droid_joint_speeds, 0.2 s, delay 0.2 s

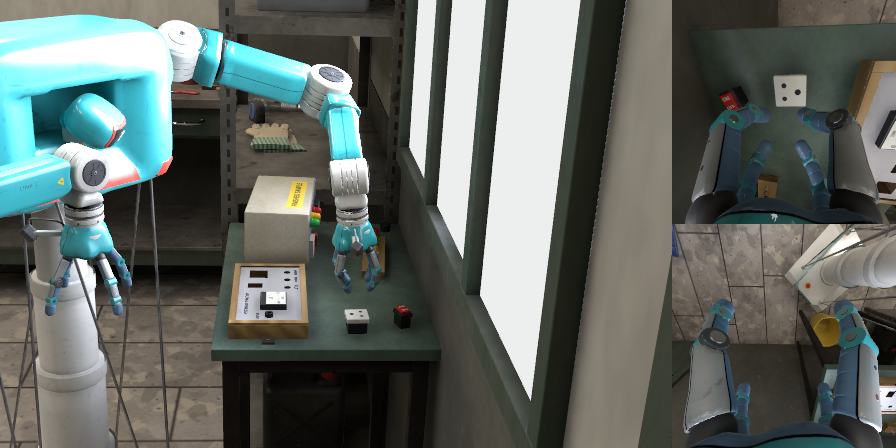R joints 59 46 -68 126 71 -93 -1, 321 -152 178, 0 0 -100, 0 100 0, 126, tips 0 -73 123, 72 0 123, 0 72 123, -72 0 123. L joints 54 58 -72 91 -112 72 -44, 478 344 90, 8 9 -99, -2 -100 -9, 44, tips 0 29 123, 28 0 123, 0 -29 123, -28 0 123. Torso joints 615. Base. Camera 1472 -914 815, -60 72 -35, 76 65 3

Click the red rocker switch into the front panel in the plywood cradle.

[0.00, 0.00, 0.00, 0.00, 0.00, 0.00, 0.00, 0.00, 0.000, 0.000, 0.000, 0.000, 0.000, 0.000, 0.000, 0.000, 0.000, 0.000, 0.000, 0.000, 0.10, -0.19, -0.06, -0.61, 0.07, -0.13, -0.98, 0.65, 0.000, 0.000, 0.000, 0.000, 0.000, 0.000, 0.000, 0.000, 0.000, 0.000, 0.000, 0.000, 0.000, 0.000, 0.000, 0.00]
